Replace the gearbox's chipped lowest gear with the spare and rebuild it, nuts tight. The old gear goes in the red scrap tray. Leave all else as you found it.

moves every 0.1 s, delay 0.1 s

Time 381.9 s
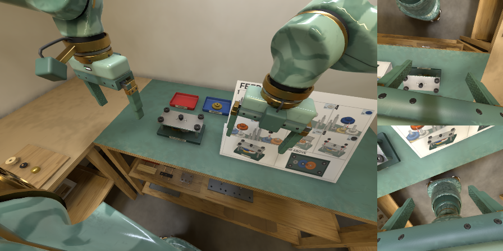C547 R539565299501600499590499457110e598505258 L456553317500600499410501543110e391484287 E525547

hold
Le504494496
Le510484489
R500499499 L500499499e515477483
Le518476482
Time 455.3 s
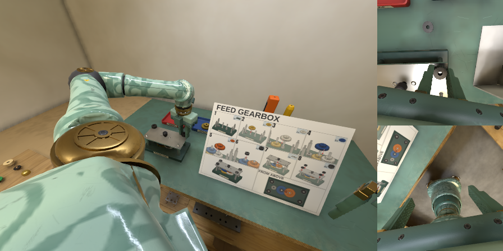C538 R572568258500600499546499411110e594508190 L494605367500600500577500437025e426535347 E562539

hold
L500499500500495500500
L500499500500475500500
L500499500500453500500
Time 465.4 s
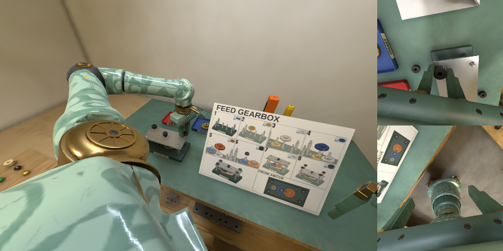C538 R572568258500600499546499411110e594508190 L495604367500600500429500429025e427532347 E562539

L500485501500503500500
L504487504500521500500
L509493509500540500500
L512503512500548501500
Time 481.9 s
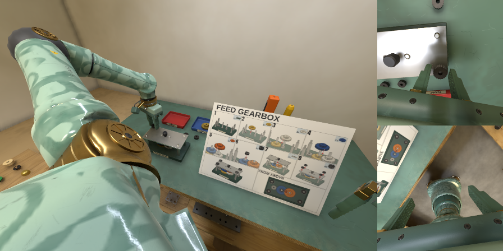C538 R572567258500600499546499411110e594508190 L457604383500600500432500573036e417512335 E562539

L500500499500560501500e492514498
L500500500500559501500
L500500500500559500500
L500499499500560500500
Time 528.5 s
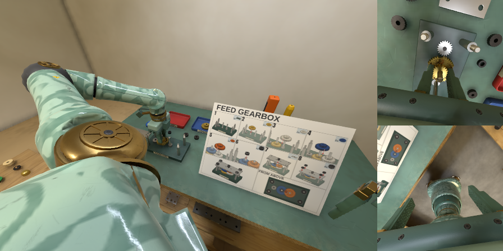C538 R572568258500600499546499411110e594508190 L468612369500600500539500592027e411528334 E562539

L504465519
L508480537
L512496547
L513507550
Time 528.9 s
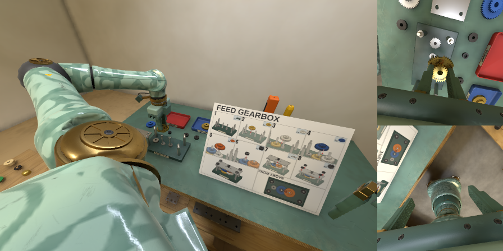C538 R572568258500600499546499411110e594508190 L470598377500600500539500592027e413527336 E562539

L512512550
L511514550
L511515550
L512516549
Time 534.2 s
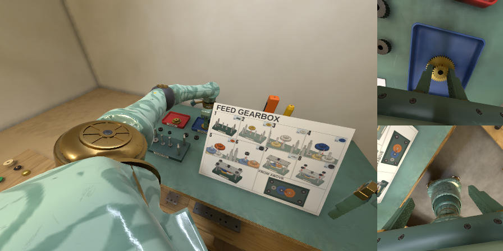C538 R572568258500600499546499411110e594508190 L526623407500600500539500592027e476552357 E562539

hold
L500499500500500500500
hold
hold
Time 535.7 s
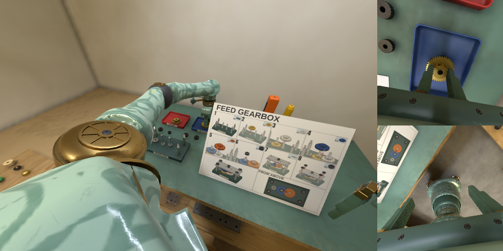C538 R572568258500600499546499411110e594508190 L526618406500600500539500592027e473550358 E562539

L468476479
L461481474
L457486471
L456488471
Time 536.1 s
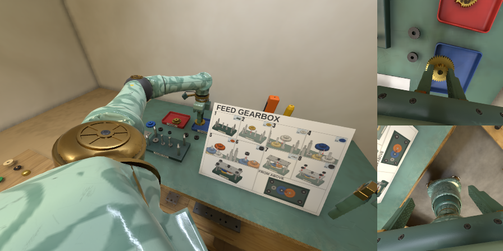C538 R572568258500600499546499411110e594508190 L514608399500600501539499592027e454543357 E562539

L456489471
L457490471
L456491470e457486477
L456492471e458489473
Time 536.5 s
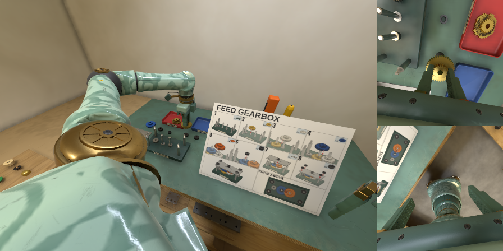C538 R572568258500600499546499411110e594508190 L495604387500600501539499592027e432536351 E562539

L456492471e460489470
L457492471e462488467
L462493474
L470495479
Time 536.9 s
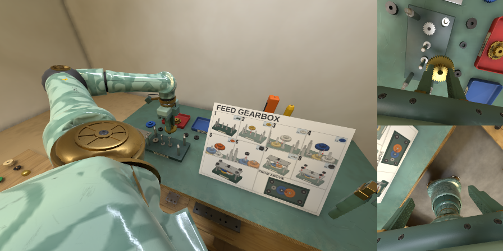C538 R572568258500600499546499411110e594508190 L476600375500600501539499592027e415531338 E562539

L483497488
L494499496
hold
hold
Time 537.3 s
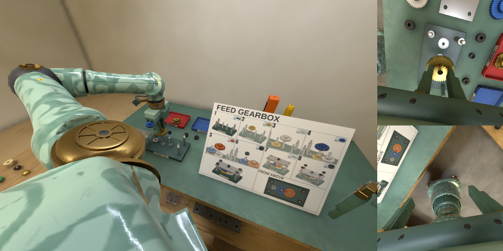C538 R572568258500600499546499411110e594508190 L468599369500600500539500592027e408528331 E562539

L500504500
L500509500
L500511500
L500510499
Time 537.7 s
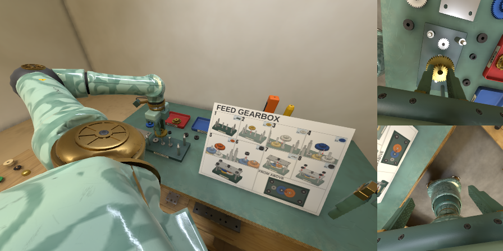C538 R572568258500600499546499411110e594508190 L468602369500600500539500592027e409529331 E562539

L499505499
hold
hold
hold
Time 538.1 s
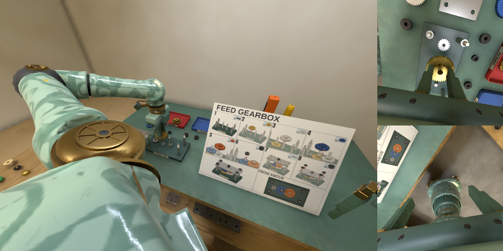C538 R572568258500600499546499411110e594508190 L468605369500600500539500592027e409529331 E562539

L500512500
L500526500e504508506
L500531500e505510507
L499527500
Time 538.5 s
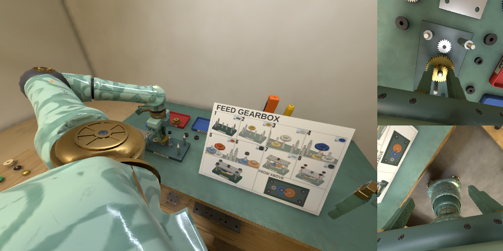C538 R572568258500600499546499411110e594508190 L468612369500600500539500592027e410531333 E562539

L499515500
hold
hold
hold
L499501500500500500517
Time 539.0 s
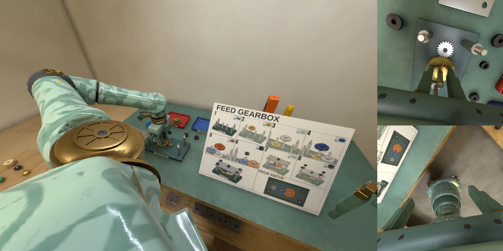C538 R572568258500600499546499411110e594508190 L468618369500600500539500592027e411533335 E562539

hold
hold
hold
L500493499
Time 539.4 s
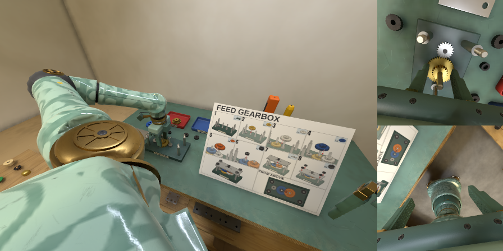C538 R572568258500600499546499411110e594508190 L468618369500600500539500592044e411533335 E562539

L500483499
L500473499
L500464500e494495492
L491467498
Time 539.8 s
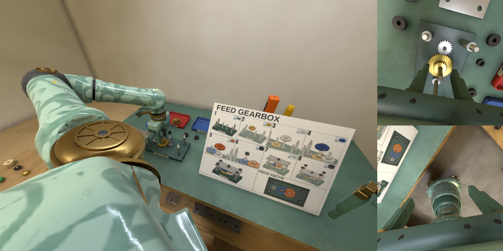C538 R572568258500600499546499411110e594508190 L468611369500600500539500592044e410531333 E562539

L477479496
L465494493
L459507492e481501471
L458515492e482507471
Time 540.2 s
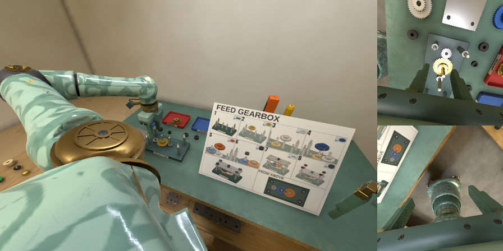C538 R572568258500600499546499411110e594508190 L457602367500600500539500592044e401528321 E562539

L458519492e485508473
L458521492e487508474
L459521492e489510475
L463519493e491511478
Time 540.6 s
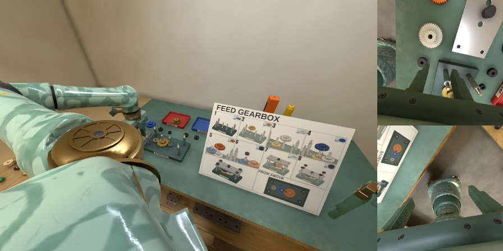C538 R572568258500600499546499411110e594508190 L441610365500600500539500592044e396531312 E562539

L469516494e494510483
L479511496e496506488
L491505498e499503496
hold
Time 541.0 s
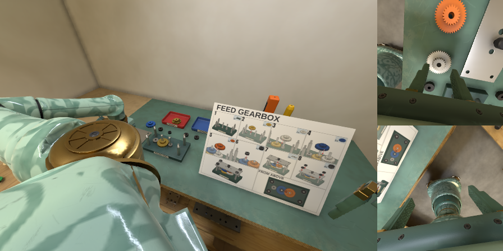C538 R572568258500600499546499411110e594508190 L427617363500600500539500592044e393535304 E562539

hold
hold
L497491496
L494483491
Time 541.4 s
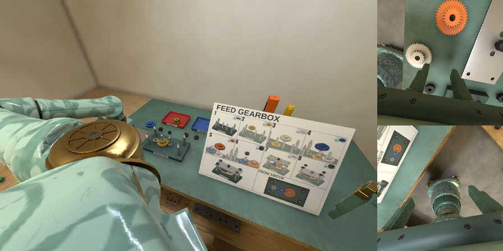C538 R572568258500600499546499411110e594508190 L427617362500600500539500592044e393535304 E562539

L488487481e497482481
L483497474e499471481
L485508478e501477490
L491515487499500500500e500493497
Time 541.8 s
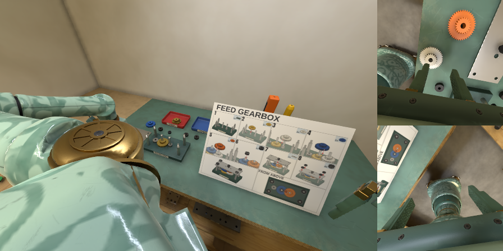C538 R572568258500600499546499411110e594508190 L422613355500600501539499592044e392527297 E562539

L496512495
hold
hold
L500499499
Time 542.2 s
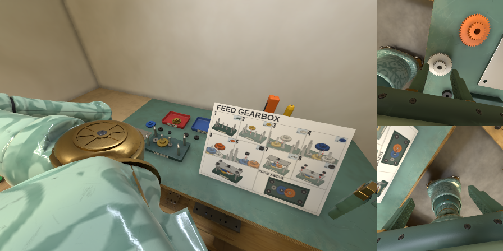C538 R572568258500600499546499411110e594508190 L420617352500600500539500592044e392525296 E562539

L500500499
L500506500e501497505
L500512500e503495510
L500513499e503496511
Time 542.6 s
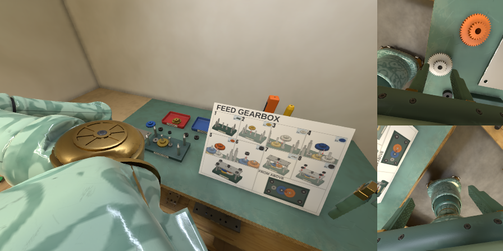C538 R572568258500600499546499411110e594508190 L420618352500600500539500592044e392525297 E562539

L500511499e502497508
Le501499505
hold
hold
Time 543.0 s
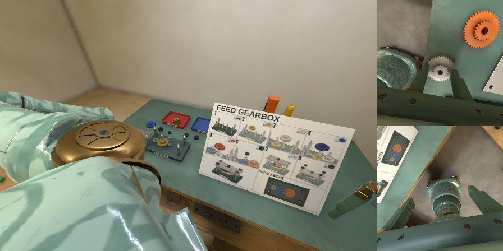C538 R572568258500600499546499411110e594508190 L420623352500600500539500592044e393524301 E562539

L500500500500500500460
L500500500500500500460
L500500499500500500461
hold
